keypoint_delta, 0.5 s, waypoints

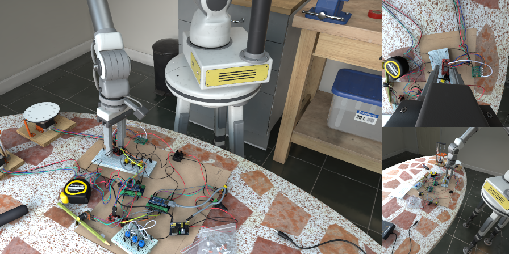R -197 587 658, -12 99 -3, 57 9 82, 31. Camera 625, 0 62 79, 100 -1 0

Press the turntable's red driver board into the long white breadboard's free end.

R500502500510502512490499487
